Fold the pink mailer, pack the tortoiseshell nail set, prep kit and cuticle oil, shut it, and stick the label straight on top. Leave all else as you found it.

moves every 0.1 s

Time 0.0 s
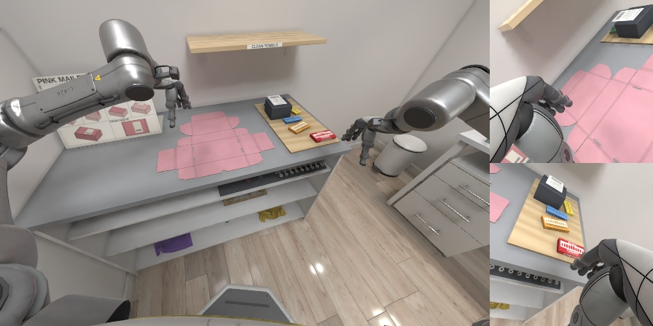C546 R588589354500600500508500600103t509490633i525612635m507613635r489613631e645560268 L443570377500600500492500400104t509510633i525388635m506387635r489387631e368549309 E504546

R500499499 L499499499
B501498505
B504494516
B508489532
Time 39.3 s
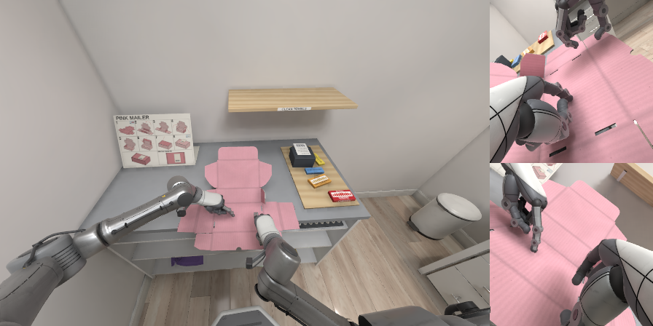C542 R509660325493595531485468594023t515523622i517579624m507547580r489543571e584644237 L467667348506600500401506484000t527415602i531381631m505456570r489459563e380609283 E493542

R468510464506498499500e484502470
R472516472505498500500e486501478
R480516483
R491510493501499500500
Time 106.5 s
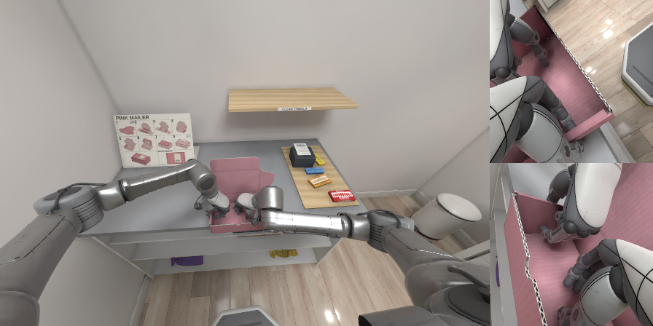C542 R496664346499600500424499565028t515530633i525575635m507575635r489543570e600613302 L464661343457590496410456492001t516464631i518441631m507452570r489454562e390589306 E493542

Lt500483495i502512496m500499499r500499499
Rt499497501 L503503499t499489497i500507498m500499498r500499498
L503505499t499493499i499503500
Rr500500499 Lt499495500i500500501
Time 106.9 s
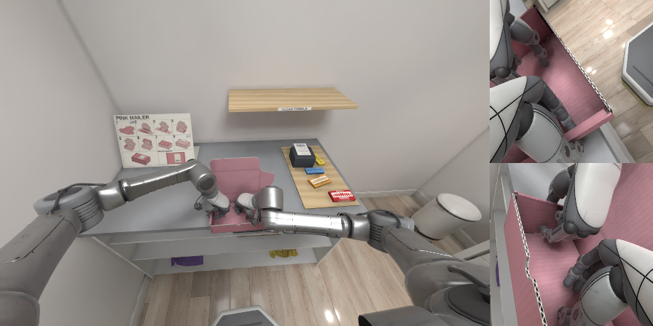C542 R496664347499600500424499565028t515530633i525575635m507575635r489543570e600613303 L464662343457590496410457492003t516465632i518442632m507451568r489453561e390589306 E493542

L502504499t499496500i500498501
Lt499496500i499496501
Lt499496500
Lt499497500i499497501
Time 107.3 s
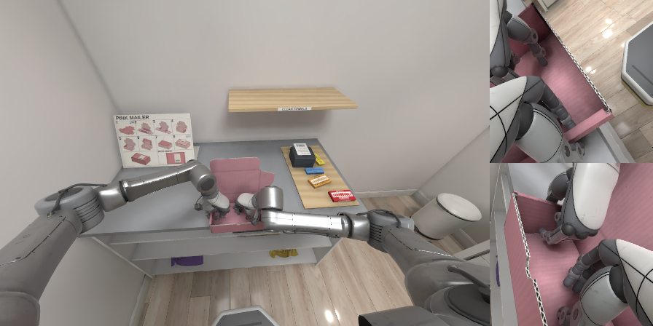C542 R496664346499600500424499565028t515530633i525575635m507575635r489543570e600613303 L463663343456590496410456492008t515469633i517438633m507451568r489453560e390589306 E493542

Rt499496501r500500501 Lt500497500m500500501r500500501
Lt500497499i500500501
Lt500496499i500501500m500501502r500501502
R505507505 L504500506t500489497i501508497m500501502r500501502
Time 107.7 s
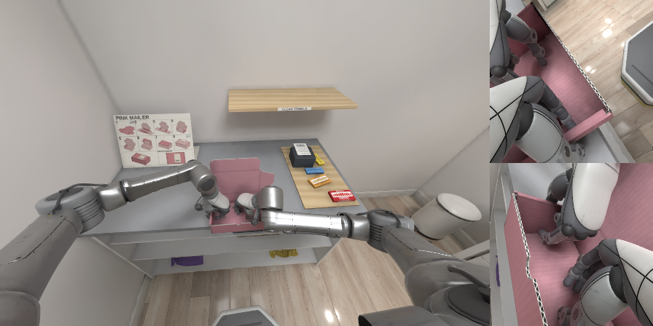C542 R496664347499600500424499565028t515530633i525575635m507575635r489543570e600613303 L464663343456590496411456492009t515469633i517437634m507452569r489454561e390589306 E493542

R508504518 L507499519t502479494i503517493
R510503530 L509499530500499500500t502473491i504523489
R510503536i500502500 L509499535t501479492m500499499r500499499
R509503536501501500500 L509499533500498501500t501480493i504526488m500499498r500499498
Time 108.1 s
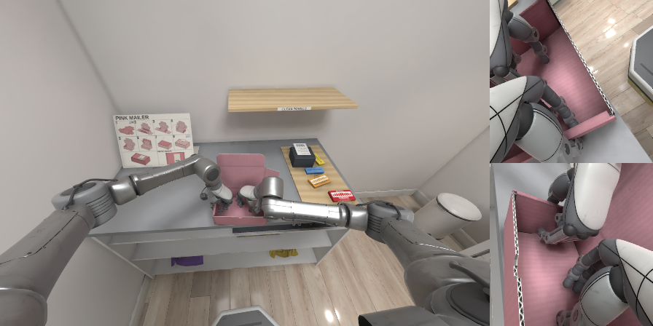C542 R499664356500600499424501565032t514526634i525573635m507575635r489543570e600609307 L466662353457590495410457491000t517462631i522439634m507452570r489454562e396589310 E493542

R509503535501501500500 L508499532t501480493i500525488
R509504534 L508499532500499501500t501479493i500524489
R510504535t500503499 L508500533501498501500t502478492i503523489
R510504535t500504499i500500501m500499500r500501499 L508500533t502478492
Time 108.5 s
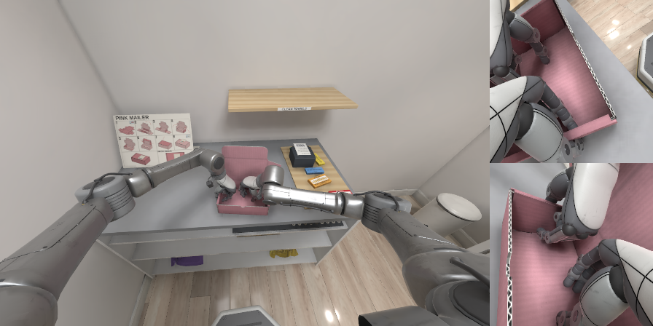C542 R502664372500600499425501566033t514525634i525575635m507575635r489543570e598604312 L470663368458591493410458490001t517463632i519440633m507451568r489452561e407589314 E493542

R509504535t500504499i500499500r500501498 L508499534502498502500t502478492r500501499
R507503527501501500500t501507499i500498500m500498500r500500497 L506499526t502478492
R505503513t500506499r500500497 L503499513502498503500t502478492
Rt500505500r500500497 Lt502477492
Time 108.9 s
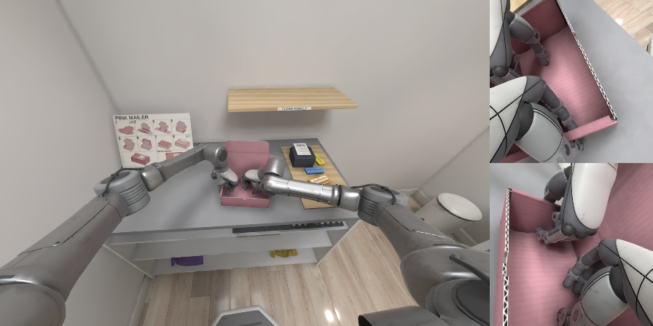C542 R504664381500600499425500567026t515530633i526572635m507573634r489544567e596601315 L472662376458590493410457489001t516463632i519440633m507451568r489452561e416587317 E493542

R501503499t500502500i500501500 Lt502477492
Rt499499500m500501500r500501499 Lt502477492
Rt499498500 Lt502477492
Rt499497501i500502501m500502501r500500501 Lt502477492
Rr500499502 L498500501t502477492
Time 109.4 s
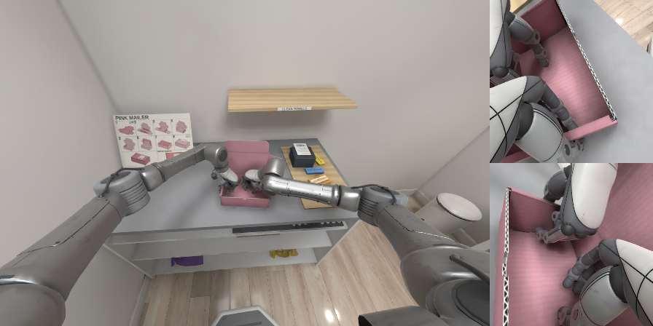C542 R504664381500600500426500567026t515530633i526572635m507574635r489544566e596601315 L472662376458590493410457489001t516463632i519440633m507451568r489452561e416587318 E493542

Rt499497501r500499503 Lt502477492
Lt502477492
Rr500500502 Lt502477492
Lt502477492
R501504499t499496500 Lt502483494i502517492
R501506499r500500501e498498502 Lt501494499i501506498r500501500
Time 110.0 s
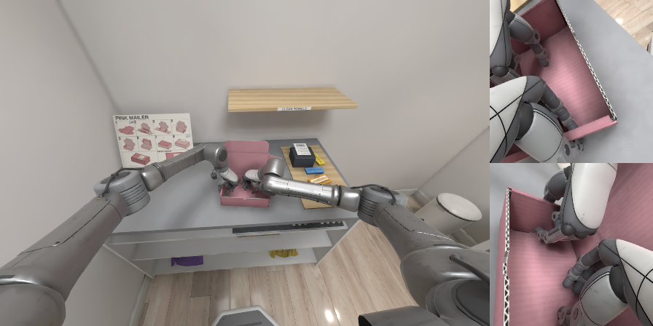C542 R504664381499600500426500567026t515530633i526572635m507574635r489544569e596601315 L472663376458590493410457489001t516464632i518440633m507451568r489452561e416587318 E493542

R501509499e497500502 Lt500501500i500499500r500500501
Lr500500501
R502509498i500503501 Lr500501500
Lt500500499i500500499r500500499
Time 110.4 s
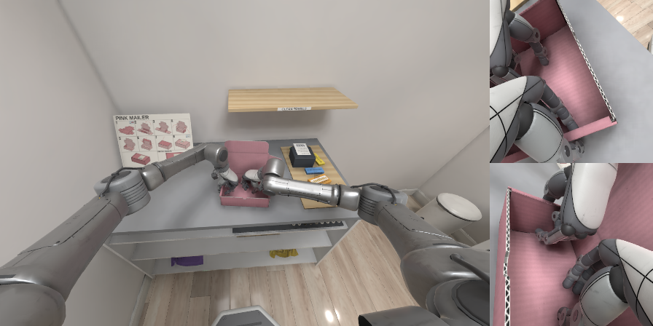C542 R504664382499600500426499567027t515529633i526572635m507573635r489544570e595601316 L471662377457590494411456488005t516466632i519438634m507451568r489452562e416587318 E493542

Lt500502500i500498500
Lt499507501i499490501m500501503r500502502
L499497501501500499500t498513502i498483502m500501506r500502504
L497484504501503493500t497518501i498477501m500500506r500504509
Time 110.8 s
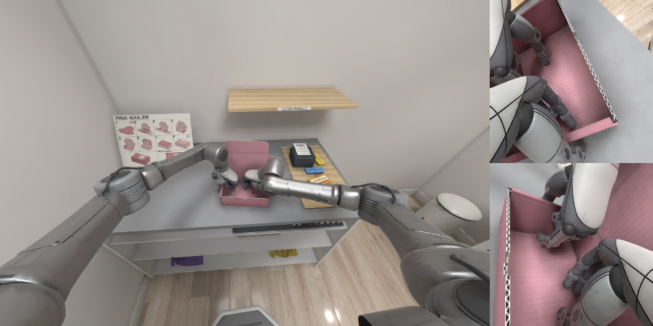C542 R504664382499600500426499567027t515529633i526572635m507573635r489544570e596601316 L471662377456590494411456488016t515473633i518429635m507452571r489453563e416587318 E493542

L493471506502505486500t498511501i498487501m500500507r500503507
L491462505502502481500t499503500i499496500m500500506r500504509
R502505499 L489460500502496480500r500501503
R504489501 L485460493502491482500m499501503
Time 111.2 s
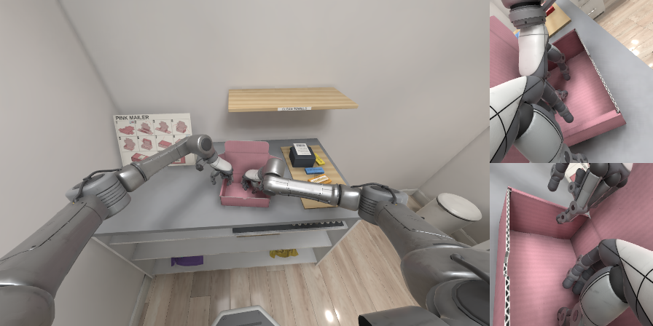C542 R504664382499600500426499567027t515529633i526572635m507573635r489544570e596600316 L470649379478597498403478488031t513482634i516417635m507452579r489457573e404586315 E493542

R507470502 L478462486503488484500
R510454498500501500500t500498501i500502500m500501500r500500501 L469467476503487488500r500500499
R515451489501504500500r500500502 L460472467502485492500
R522456479501507501500r500500501 L456476464502484494500
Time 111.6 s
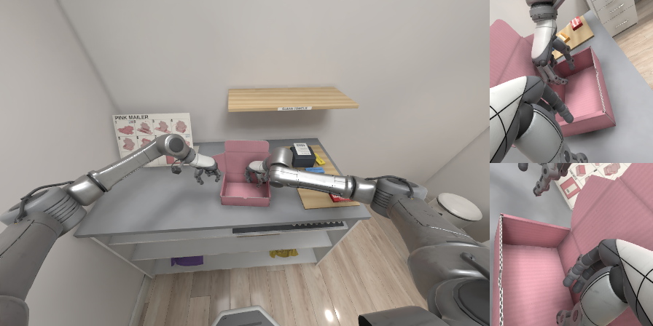C542 R510647379499600501428499570033t514526634i526576635m507575635r489544571e603593316 L456634368496600501406496467030t513481634i516417635m506453580r489457572e381586301 E493542

R528463473501509502500 L456477464502484494500
R535472470502511502500 L457478465502484494500
R540480470502512501500 L457478465501484494500
R545487470501513501500 L456478465501484495500
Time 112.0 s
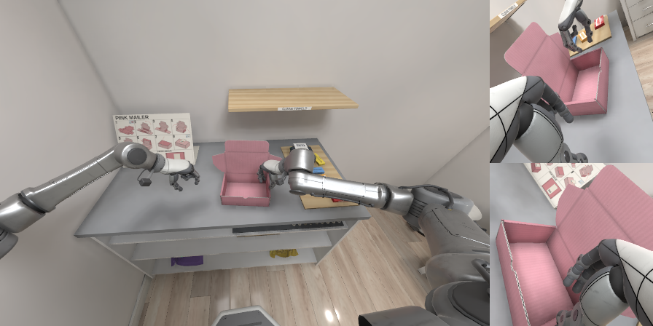C542 R524636368497600504440495580033t514526634i526576635m507575635r489544571e618590305 L438625355503600504416505447030t513481634i516417635m506453580r489457571e361581281 E493542

R547491471501514501500 L459479467501485495500
R547493471502514501500e535489461 L474487478501491497500
R545494474502512501500 L491495491500497499500
R530497484500508501500
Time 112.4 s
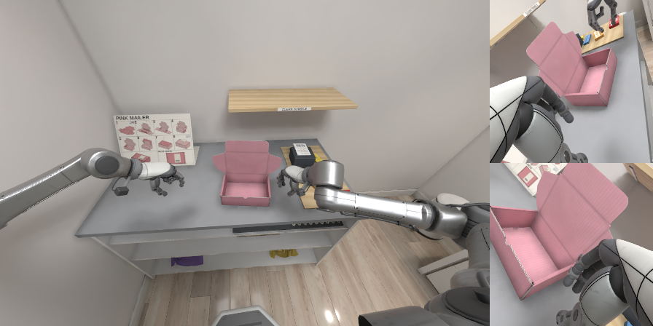C542 R542633358496600508456491589033t514526634i526576635m507575635r489544571e632586290 L430621349506600506422509438030t513481634i516417635m506453580r489457571e351576267 E493542

R512500494
hold
R499500499500500499500 L499500499
hold
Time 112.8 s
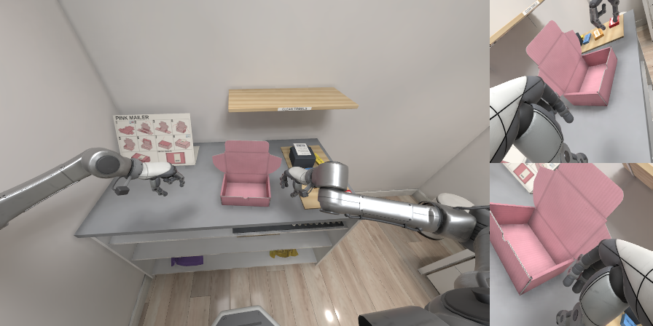C542 R543633357496600507457492590033t514526634i526576635m507575635r489544571e634585287 L430621349506600505422508438030t513481634i516417635m506453580r489457571e351576266 E493542

hold
hold
hold
hold
L500499498
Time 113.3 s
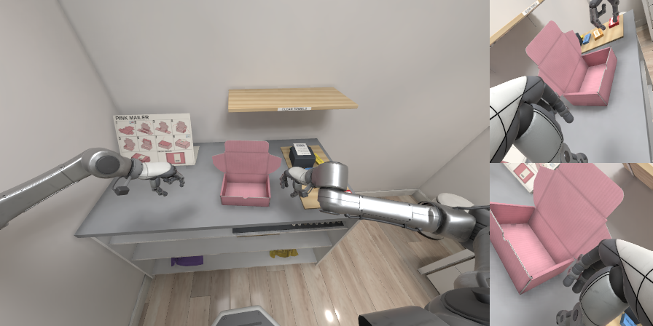C542 R543634357496600507457492590033t514526634i526576635m507575635r489544571e634585287 L430621349506600505422508438030t513481634i516417635m506453580r489457571e351576266 E493542

hold
hold
hold
hold
Rt499493501i501511500m500505500r500500501
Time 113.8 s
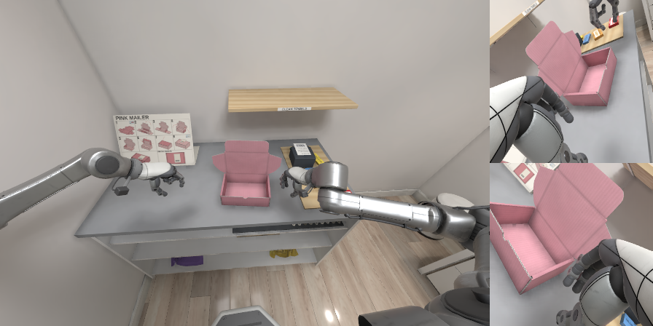C542 R543634357496600507457492590034t514526634i526576635m507575635r489544571e634585287 L430621348506600505422508438030t513481634i516417635m506453580r489457571e351576266 E493542

Rt495472500i501529497m500519499r499501513
Rt493452493i500554485m500541493r498525542
Rt493445482i498550481m500554483r498574546
Rt495460480i498538479m500546480r498597522
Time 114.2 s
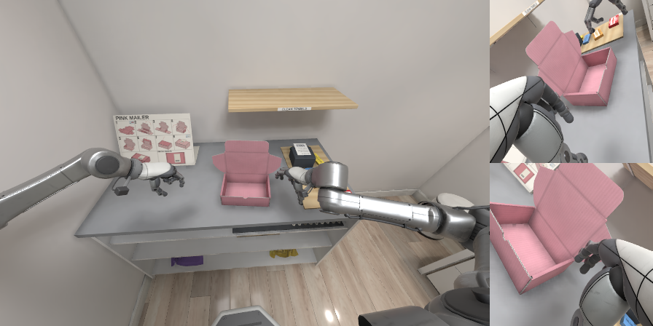C542 R543634357496600507457492590103t507474626i525631621m507623626r487586622e634585287 L430621348506600505422508438030t513481634i516417635m506453580r489457571e351576266 E493542

Ri499517488m500526485r502576496
Ri500508494m500512491r502535486
Rm500505496r502510493
Ri500501499
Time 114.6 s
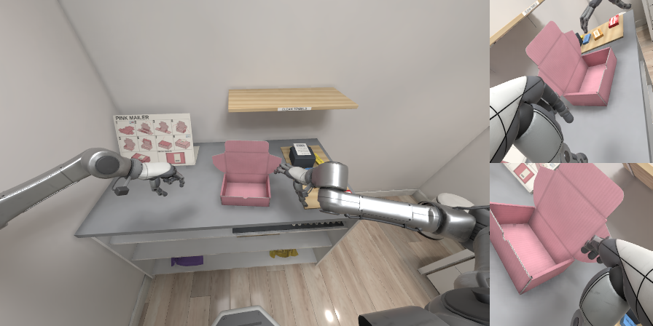C542 R543634357496600507457492590103t506463617i525642612m507641613r489642609e634585287 L430621348506600505422508438030t513481634i516417635m506453580r489457571e351576266 E493542

Rt500497497
R502499498500497500500t500503502i500496504m500497503r500497503
R507500497500490499500t501507505i500492507m500494506r500493507
R511500496500484499500t501510509i500489509m500490509r500490509
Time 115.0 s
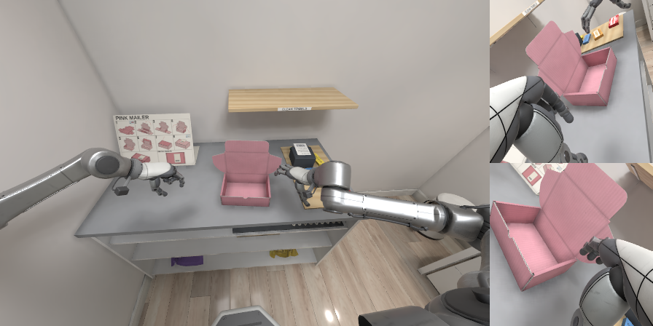C542 R545634356497600507449493586103t506466618i525637617m507638617r489639613e635583286 L430621348506600505422508438030t513481634i516417635m506453580r489457571e351576266 E493542

R513500495499481499500t501512510i500489510m500489510r500489510 L501499499
R513499495499481499500i500494505m500494505r500494505
R512499495499481499500t499507503i500496502m500498500r500494505
R512499495499481500500t500496498i500498501m500499501r500499501
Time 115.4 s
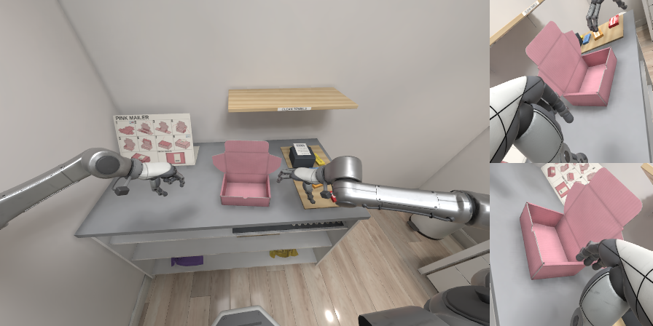C542 R550634354497600505427495568103t507476627i525628624m507630623r489630621e640570284 L430621348506600505422508438030t513481634i516417635m506453580r489457571e351576267 E493542

R512499496499482500500t500499499i500497503m500496504r500496503
R512499496499482499500m500497504
R512500495499482499500m500497503
R512500495499481499500t500502500
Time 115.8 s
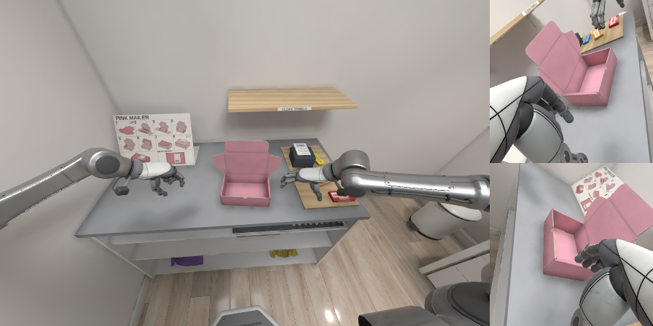C542 R554634353497600503414496550103t507475626i525626627m507627627r489627623e641558285 L430621348506600505422508438030t513481634i516417635m506453580r489457571e351576266 E493542

R512500495499481499500t499503502i500496502m500497501
R513499495499481499500t500501500i500500499m500499500
R512499495499481499500i500501500
R511499495499481499500i500502499
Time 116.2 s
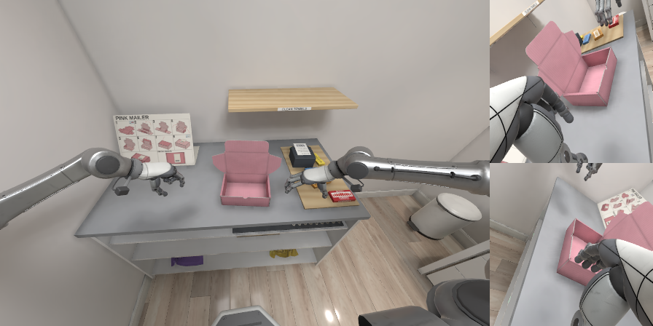C542 R560634351497600502402497522103t507477627i525626627m507626627r489627623e641552287 L430621348506600505422508438030t513481634i516417635m506453580r489457571e351576266 E493542

R511500495499481498500t500499499
R511500495499481498500
R511500495499481499500
R511499495499481499500
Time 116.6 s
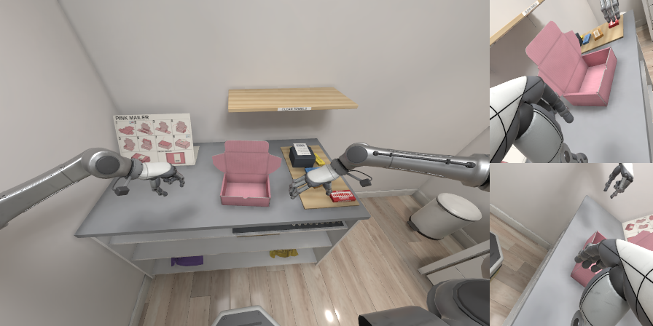C542 R564635349498600501400498495103t507477626i525626627m507626627r489627623e640552289 L430621348506600505422508438030t513481634i516417635m506453580r489457571e351576266 E493542

R512500495499481498500e494502511
R510499496499484499500e495503509
R506499497499491499500e496502507
Re498504503
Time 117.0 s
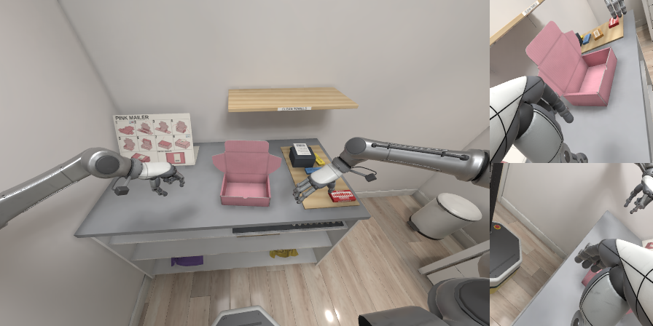C542 R568634348499600500403499477103t507477626i525626627m507626627r489627623e639553291 L430621348506600505422508438030t513481634i516417635m506453580r489457571e351576266 E493542

hold
R499500498500500500500
hold
R500499499
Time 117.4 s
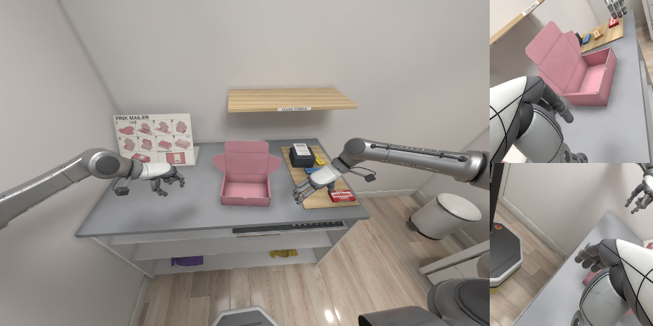C542 R568635348500600499403500477103t507477626i525626627m507626627r489627623e638554291 L430621348506600505422508438030t513481634i516417635m506453580r489457571e351576266 E493542

B501498501
B507491505
B516480511
B525469518
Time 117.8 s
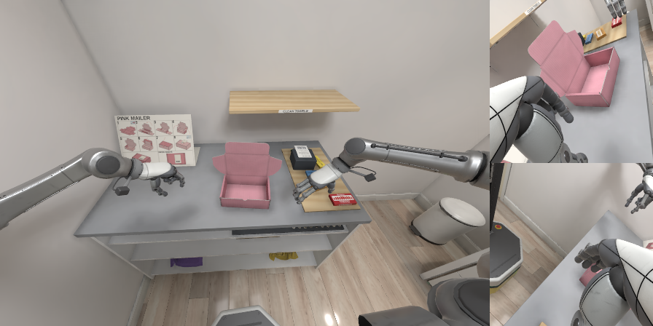C542 R568634349500600500403500477103t507477626i525626627m507626627r489627623e640554293 L430621349507600506422509438030t513481634i516417635m506453580r489457571e353576268 E493542

B532460523
B537454527
B539451528
B538453528
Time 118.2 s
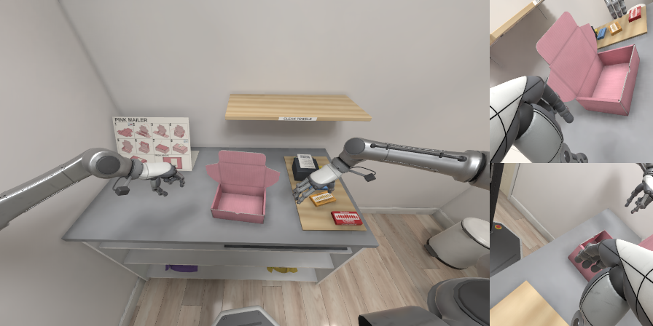C542 R568635348500600499403500477103t507477626i525626627m507626627r489627623e636554287 L430621348506600505422508438030t513481634i516417635m506453580r489457571e349576265 E493542

B534457525
B529464521
B521473516
B512485509
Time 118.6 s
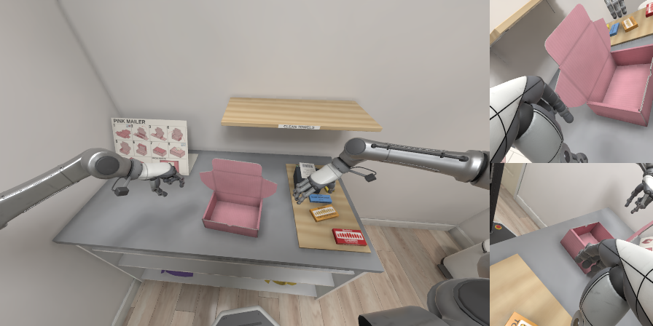C543 R567635347500600499403499477103t507477626i525626627m507626627r489627623e637553288 L429621348506600505422508438030t513481634i516417635m506453580r489457571e349576265 E493542

hold
hold
hold
R500500500
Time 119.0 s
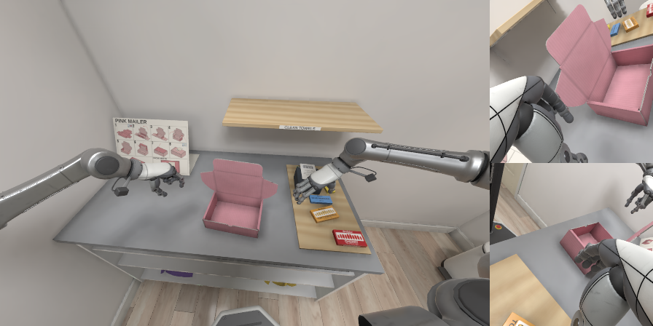C542 R568634348500600500403500477103t507477626i525626627m507626627r489627623e639553292 L430621348506600506422508438030t513481634i516417635m506453580r489457571e352576267 E493542

hold
hold
hold
hold
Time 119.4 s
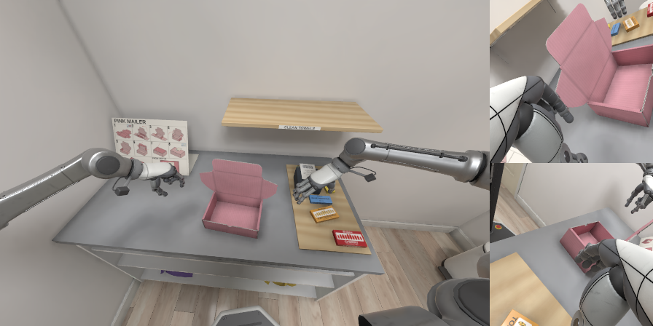C542 R568635348500600499403500477103t507477626i525626627m507626627r489627623e638554291 L430621348506600505422508438030t513481634i516417635m506453580r489457571e351576266 E493542

hold
hold
R511512497
R523525495
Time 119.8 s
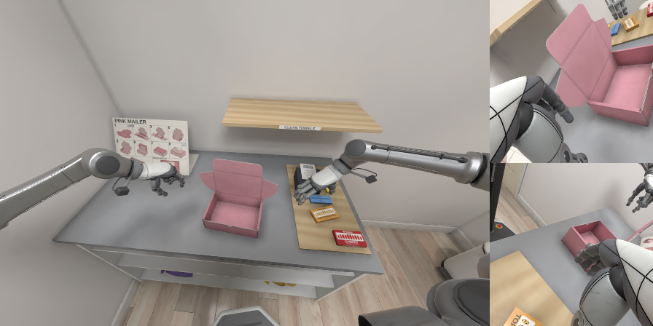C542 R571638347500600499403500477103t507477626i525626627m507626627r489627623e639554291 L430621348506600505422508438030t513481634i516417635m506453580r489457571e351576266 E493542

R530532494
R530532494
R529532494
R526529494501500499500
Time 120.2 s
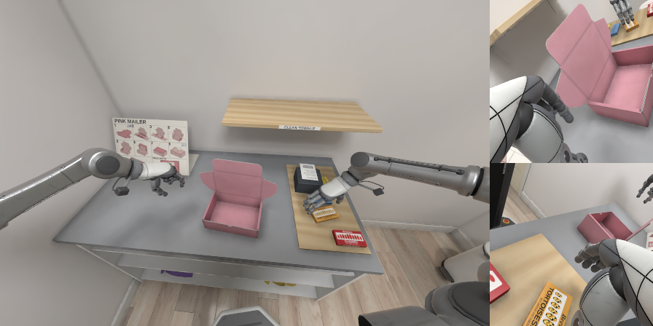C542 R583652346499600499403499477103t507477626i525626627m507626627r489627623e640559287 L430621348506600505422508438030t513481634i516417635m506453580r489457571e351576266 E493542

R517518496
hold
hold
hold
